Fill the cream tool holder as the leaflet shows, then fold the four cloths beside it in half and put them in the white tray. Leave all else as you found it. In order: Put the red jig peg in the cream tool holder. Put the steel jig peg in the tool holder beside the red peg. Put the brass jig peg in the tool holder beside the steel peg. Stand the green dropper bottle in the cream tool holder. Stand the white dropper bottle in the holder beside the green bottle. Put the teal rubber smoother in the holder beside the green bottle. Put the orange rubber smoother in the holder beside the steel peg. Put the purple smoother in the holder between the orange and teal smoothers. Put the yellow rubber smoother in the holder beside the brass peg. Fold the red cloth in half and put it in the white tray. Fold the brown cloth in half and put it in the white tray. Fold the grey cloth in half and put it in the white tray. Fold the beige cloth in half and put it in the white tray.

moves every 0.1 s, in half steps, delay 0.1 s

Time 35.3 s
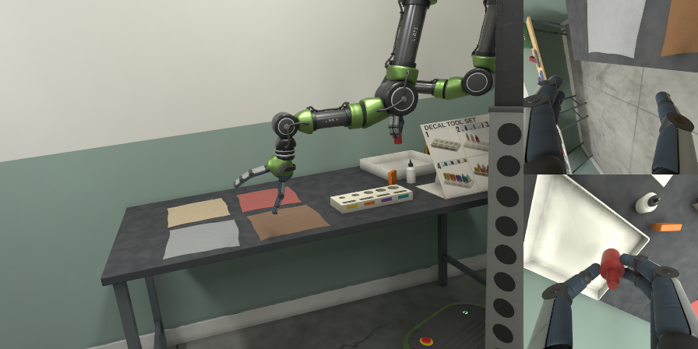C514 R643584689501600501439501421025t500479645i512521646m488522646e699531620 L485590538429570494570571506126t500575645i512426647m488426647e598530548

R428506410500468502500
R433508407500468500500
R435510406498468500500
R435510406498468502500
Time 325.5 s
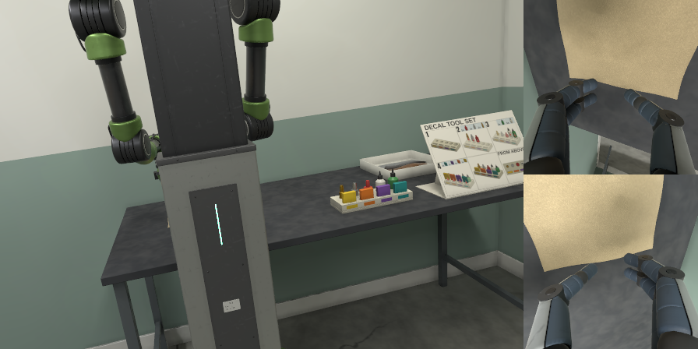C514 R440613649494597525477474594037t500472645i512526647m488526647e489541579 L390613637494597525523525406038t500528645i512473647m488473647e392542552

R496558515464498492500 L500560510466498492500
R500560512470498493500 L500560510472500493500
R501552506481500495500 L501552504481500495500
R502540500489500498500 L500540500
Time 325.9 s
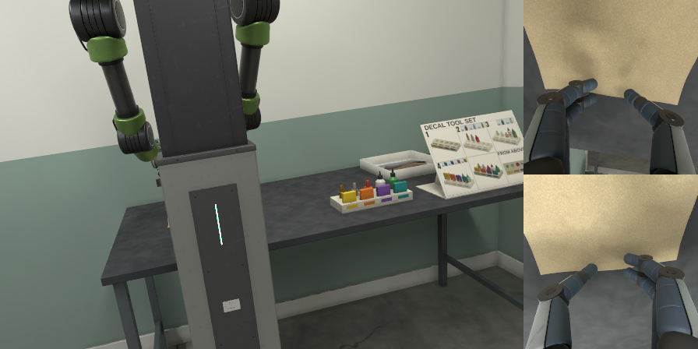C514 R440624651499600505475495597037t500472645i512526647m488526647e479534596 L390624638499600505525505403038t500528645i512473647m488473647e391538570

R501526496 L501524496
R501514496 L501514496
R501508496 L502508498
R502506498 L500506498
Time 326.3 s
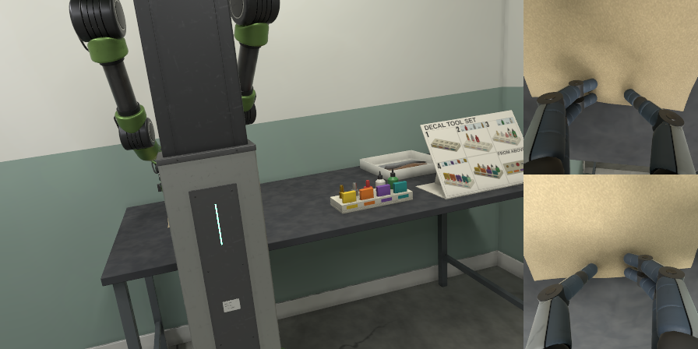C514 R440629651499600502475498597037t500472645i512526647m488526647e475530603 L390629638500600502525502403038t500528645i512473647m488473647e390535576

Rm500501500 L500506500
Rt500499500
hold
Lt500500501
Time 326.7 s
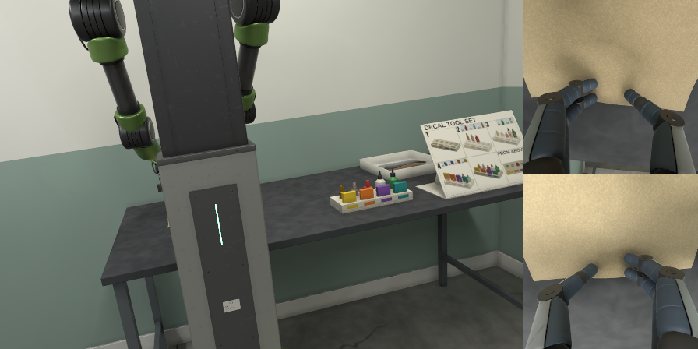C514 R440629651499600502475498597037t500472645i512526647m488527647e475530603 L390629638500600502525502403038t500528645i512473647m488473647e390535577

Rm500501500
Rt500502500i500498500m500499500 Lt500498501i500502500m500502500
R502504498t500505499i500496499m500496499 Lt500495499i500505499m500505499
Rt500510497i500492498m500491498 Lt500489497i500509498m500509498
Rt500515496i500489497m500488497 Lt500487496i500510497m500510497
L500504500t500489497i500507498m500506498
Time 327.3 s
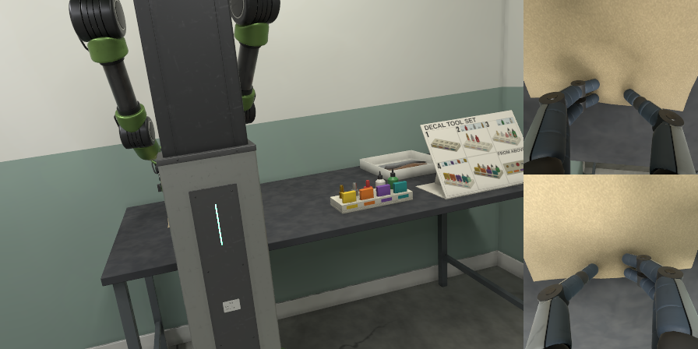C514 R440629651499600502475498597031t500476644i512523646m488525646e475529604 L390629638500600501525501403032t500527645i512477646m488478646e390535577

Rt500505499i500495499m500493499 Lt500495500i500503500m500503500
Rt500500501i500499501m500496500 Lt500501501i500500501m500500501
Rt500497502i500502502m500498501 Li500499501
Rm500499501 Lt500502501i500499501m500499501
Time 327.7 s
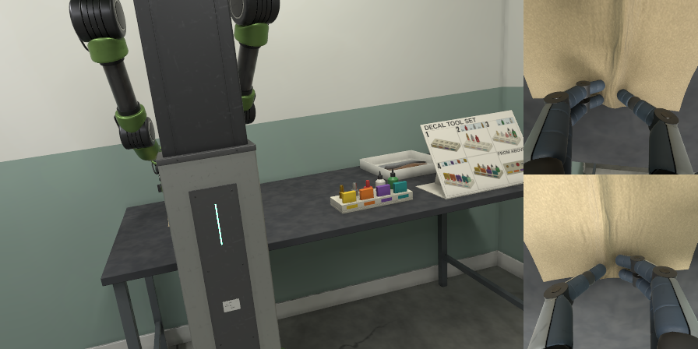C514 R440629652499600502475498597015t500485642i512515644m488518645e475530603 L390629639500600502525502403017t500518643i512484645m488483645e390535577

Rt500497502i500503501m500500501 Lt500503502i500498501m500498501
Rt500496502i500503501m500502501 Lt500505502i500497501m500497501
Ri500504502 Lt500501501i500500501m500500501
Rt500499501i500500501m500499501 Lt500497499i500504499m500503499
Rt500502500i500498500m500498500 Lt500491497i500508498m500508498
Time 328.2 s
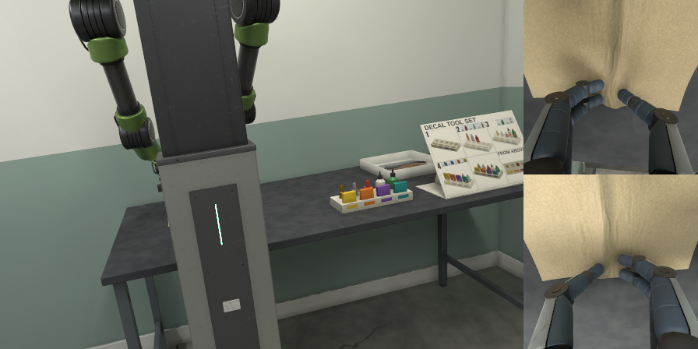C514 R440629652499600502475498597019t500482644i512518646m488519646e475530603 L390629639500600502525502403019t500518644i512483646m488482646e390535577

Rt500509497i500493498m500493498 Lt500487495i500511496m500511497
Rt500513495i500490497m500490497 Lt500490496i500509497
Rt500509497i500492498m500491498 Lt500495499i500505499m500506499
Rt500503500i500497499m500494499 Lt500501502i500501501m500501500
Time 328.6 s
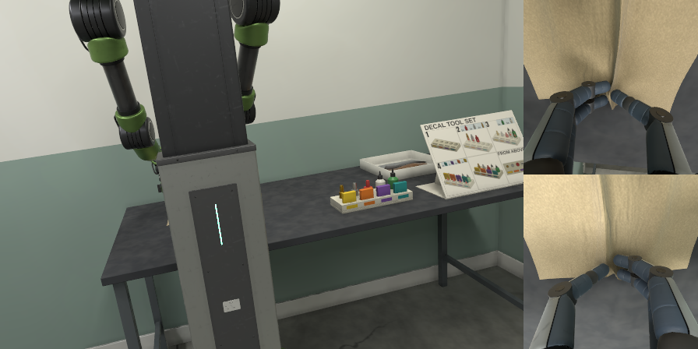C514 R440629652499600502475498597004t500491641i512511644m488514645e475530603 L390629639500600502525502403001t500508640i512491643m488490644e390535576

Rt500501501i500498500m500495500 Lt500500501i500502500m500502500
Rt500500501m500496500 Lt500500501i500502500
Rt500501500i500498500m500495499 Lt500498500m500503500
Rt500504499i500497499m500493498 Lt500494498i500506498m500507498
Rt500506498i500495499m500491498 L500502498t500491496i500508497m500509497
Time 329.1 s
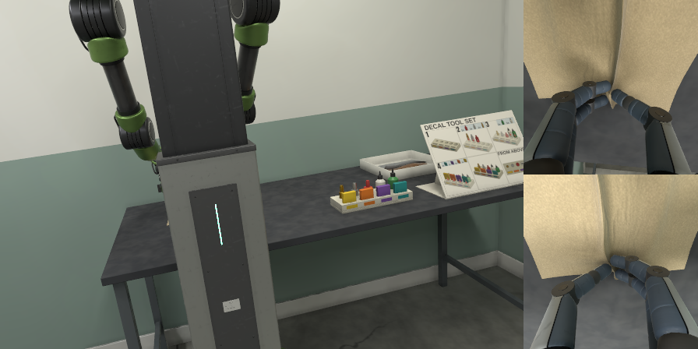C514 R440629652499600502475497597001t500493642i512508644m488513645e475530603 L390629639500600502525503403001t500509642i512491644m488490644e390535576

R501504496t500512494i500491496m500486495 Lt500486493i500513495m500514495
Ri500490496 L501504496m500513495
Rt500510496i500491497m500488496
Rt500507498i500492498m500493498 Lt500487494i500512495m500511495
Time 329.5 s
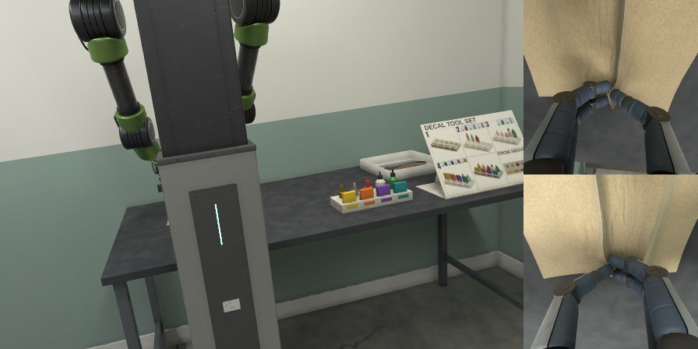C514 R440630652499600502475498597000t500496641i512507644m488507644e475529604 L390629639500600503525503403000t500508642i512492644m488492644e390535577

Rt500505498i500493498m500495498 Lt500488495m500511496
Rt500512493i500487494m500489495 Lt500484492i500515494m500514494
Rt500516491i500484493m500486494 Lt500483491i500516493m500515493
Rt500516491
Rm500487494
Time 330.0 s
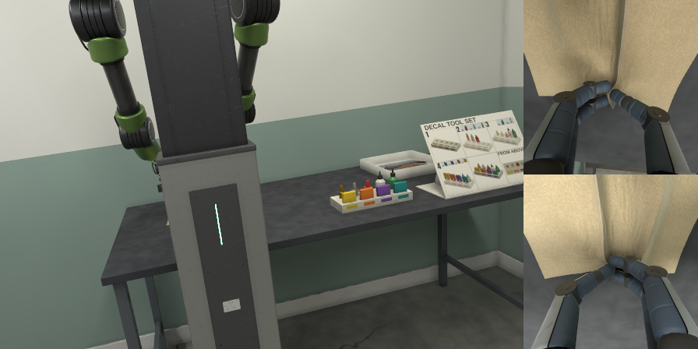C514 R440629652499600502475498597000t500497641i512506644m488505644e475529604 L390629639500600503525503403000t500507642i512492645m488492644e390535577

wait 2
R503498495 L501498494
R503490495 L501492494
R503484495i500484492 L501484496
R501478496m500488494 L500478498i500517492m500515493
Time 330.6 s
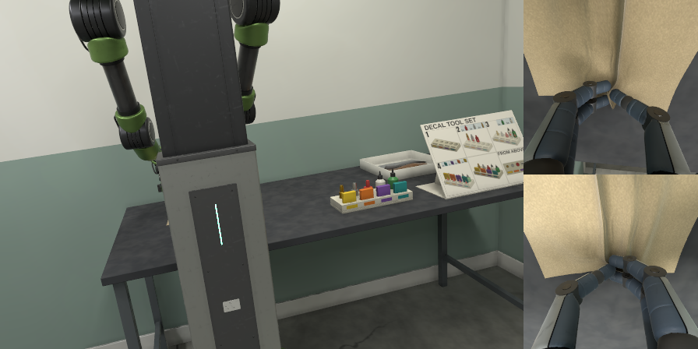C514 R440629651499600502475498597000t500498641i512506645m488503643e475530603 L390629639500600503525503403000t500507642i512492645m488493644e390535576

R500474498i500484492 L500474498
R500474498 L500474498t500483491
R502476498t500515491 L502476498
R502478498 L502478498
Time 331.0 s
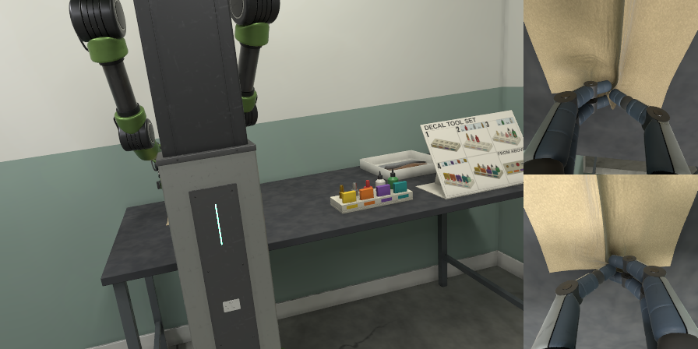C514 R440625651499600502475498597000t500498641i512506645m488503643e477532600 L390625638500600502525502403000t500506642i512492645m488493644e390536574

R502484500
L500492500
hold
hold
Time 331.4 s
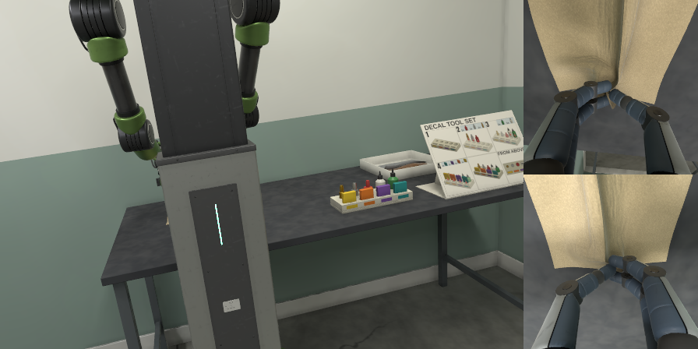C514 R440622651499600502475498597000t500499641i512506645m488503643e477533599 L390622638500600502525502403000t500506641i512493645m488493644e391537573

hold
hold
R500490498506500501500 L500490498504500501500
R500482498511500502500 L501482496511500504500
R501474496517500503500 L501474496515500506500
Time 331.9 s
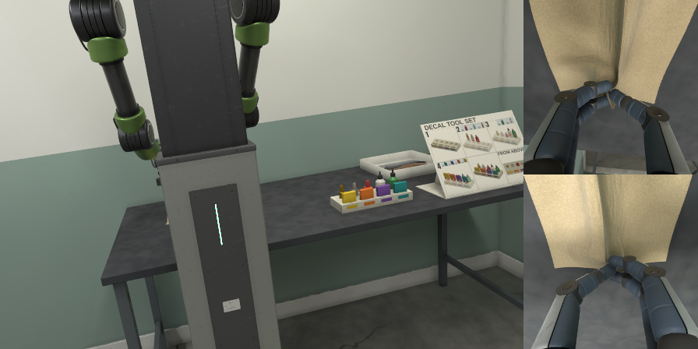C514 R440622651499600503475497597000t500499641i512506645m488503643e478533598 L390622639500600503525503403000t500506641i512493645m488493644e391537572

R501470496519500505500 L501472494517500505500
R503470493519500505500 L501470496519500505500
R501470496519500505500 L501470496519500505500
R502474498517500503500 L501472496517500505500
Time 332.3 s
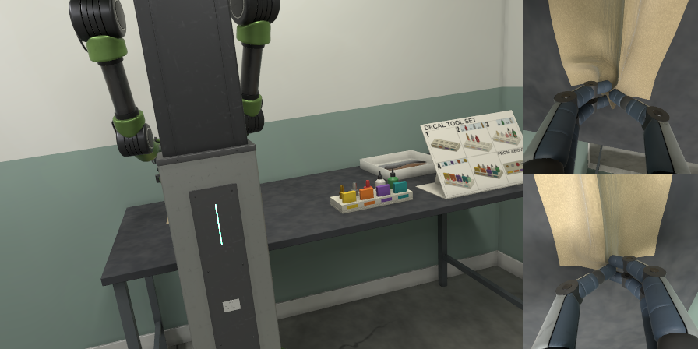C514 R440618651497599513475487596000t500499641i512506645m488503643e482537590 L390618638497599512525513404000t500506641i512493645m488493644e391540564

R502478498515500504500 L502478498513500504500
R502486498 L500486498509500503500
R502492498
hold
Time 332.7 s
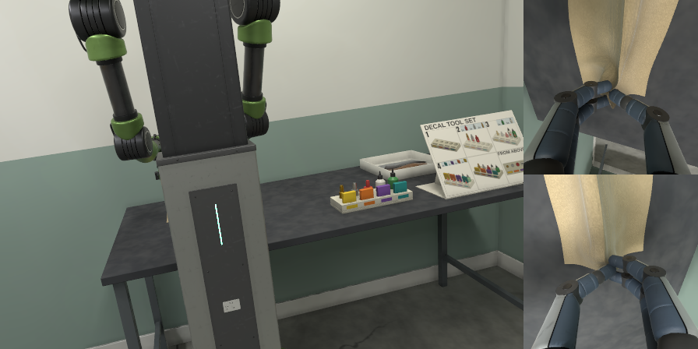C514 R440614651495597522476478594000t500499641i512506645m488503643e485539585 L390614638494598521524522405000t500506641i512493645m488493644e392541558

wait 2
L502498498
hold
R501492496504500501500 L502490498504500501500
R501482496509500503500 L501484496509500503500
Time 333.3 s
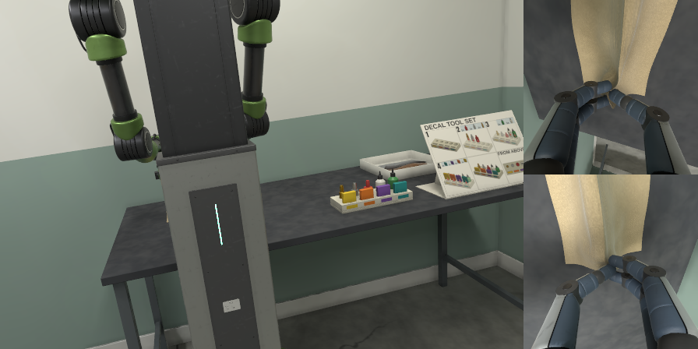C514 R440613651495597522476477594000t500499640i512506645m488503643e485539584 L390613638494597521524522406000t500506641i512493645m488493644e392541557

R501472496515500504500 L501474494515500504500
R501466494519500505500 L501468492519500505500
R503460493521500507500 L501460494521500505500
R503456493523500506500 L503456493523500506500
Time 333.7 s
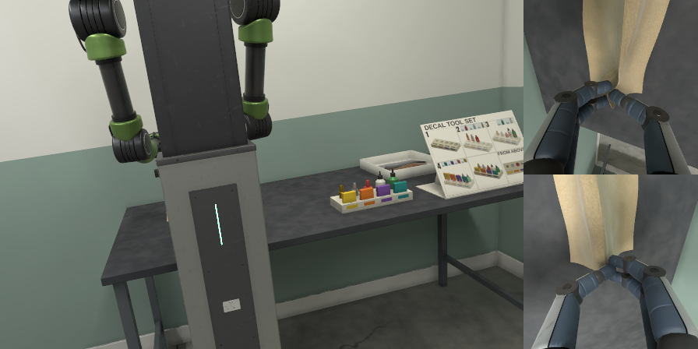C514 R440610651493596529476470592000t500499640i512506645m488503643e488541580 L390610638492596528524529407000t500506641i512493645m488493644e392542552

R507456493523500506500 L505456493523502506500
R512458490523500506500 L510458490525502506500
R526460485523502506500 L522460488523502506500
R540462483523502506500 L534462484523500506500
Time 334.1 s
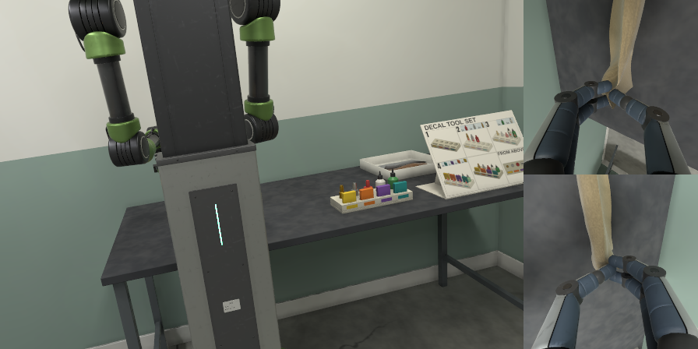C514 R441602650489590542477457587000t500499640i512506645m488503643e493542572 L391602637489590541522543412000t500506641i512493645m488493644e392543543

R551470479521502505500 L548468482519502505500
R559476478517502503500 L556476480517502503500
R561484477513502504500 L562482481515502504500
R563486479513502502500 L562486481513502502500
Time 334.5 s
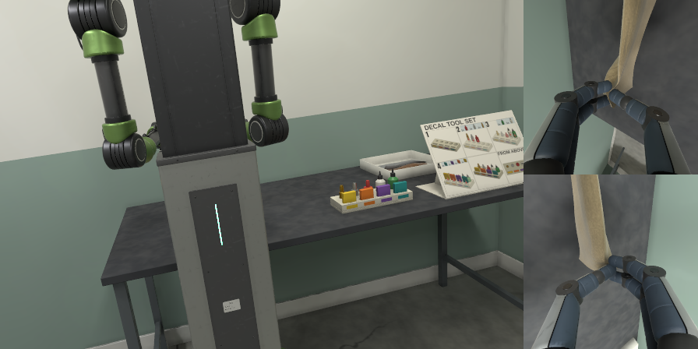C514 R448596647487584553480446582000t500499640i512506645m488503643e501543561 L398596635487584552520554418000t500506641i512493645m488493644e392543535

R563488479513502502500 L562488481513502502500
R561486477511502502500 L562486481511502502500
R557488478511502502500 L557488480511502502500
R552488481509502503500 L552490481509502503500
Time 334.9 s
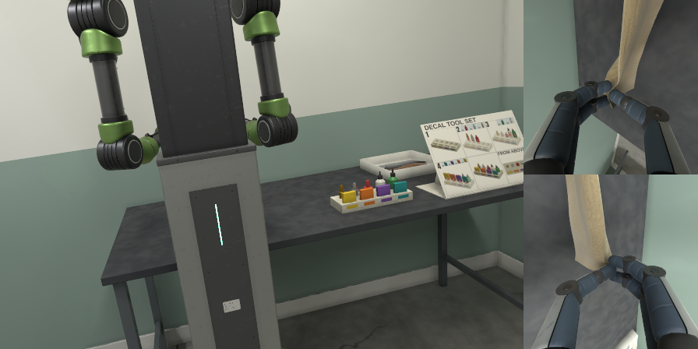C514 R459594644486580558482440578000t500499640i512506645m488503643e507542551 L409594632486580559518560422000t500506641i512493645m488493644e390543530

R540492485508502501500 L540492487508502501500
R529494489 L529494491
R517496493504502499500 L515496493502502500500
Rt500514492
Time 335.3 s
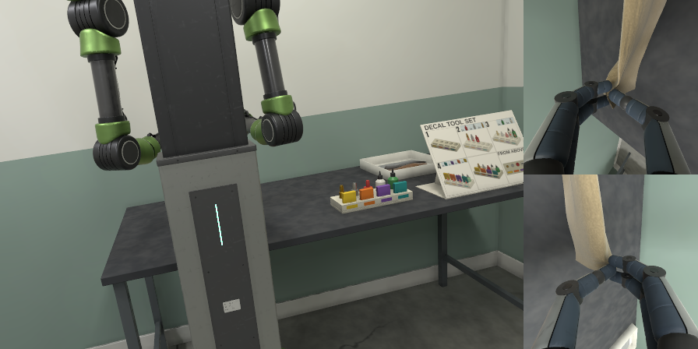C514 R467593641486577562483436575000t500499640i512505645m488503643e510541543 L417592630486577563517564425000t500506641i512493645m488493644e388543529

L502500498
hold
hold
hold
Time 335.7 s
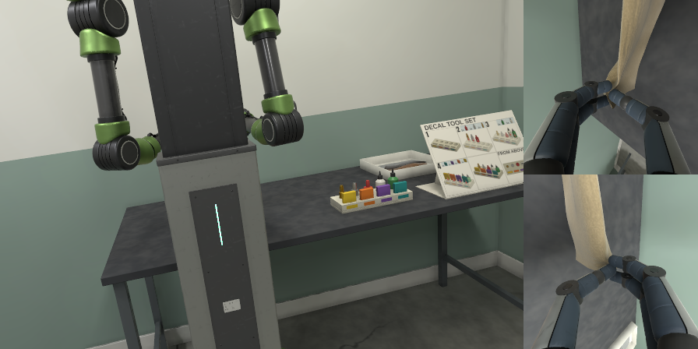C514 R468592641486577563484436575000t500499640i512506645m488503643e510540542 L417592630486577563516564425000t500506641i512493645m488493644e388543529

hold
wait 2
R500496498 L500496498
R500484498e500486500 L500484498e500486498
R500466498e500468500 L500466498e500468498
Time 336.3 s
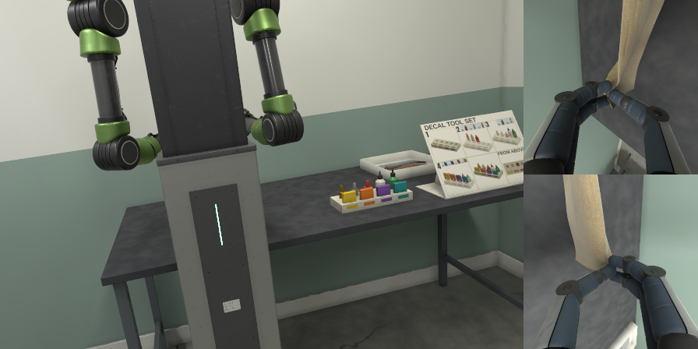C514 R468592641486577563484436575000t500499640i512506645m488503643e510540542 L417592630486577563516564425000t500506641i512493645m488493644e388543529

R502450498e500452500 L500450498e500452500
R502444498e500446500 L500444498e500446500
R502448498e500446498 L500448498e500446498
R500462498e500458500 L500462498e500458498
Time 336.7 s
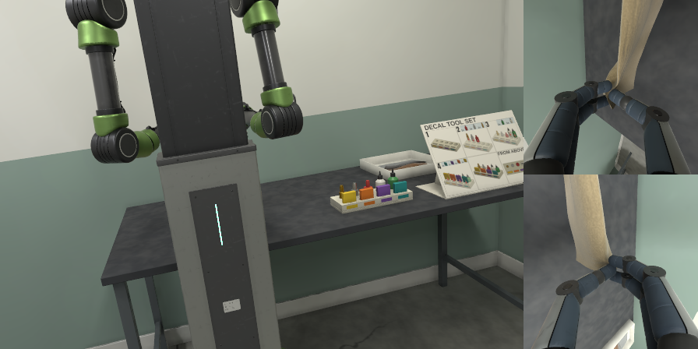C514 R468585641486577563484436575000t500499640i512506645m488503643e510534542 L418585630486577563516564425000t500506641i512493645m488493644e388536529

L500480498
hold
hold
hold
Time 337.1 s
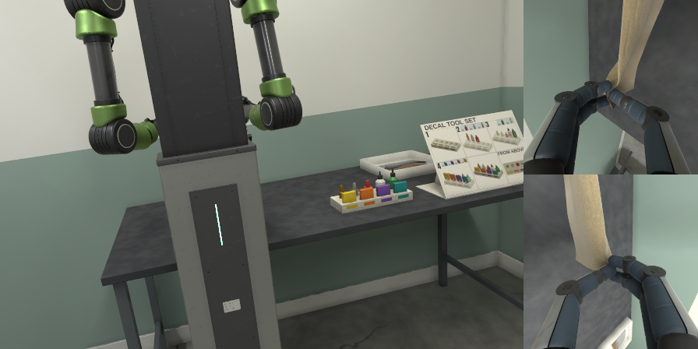C514 R467581641486577563484436575000t500499640i512506645m488503643e510528542 L418580630486577563516564425000t500506641i512493645m488493644e388531529

hold
hold
B500498500
B500494500
B500490500
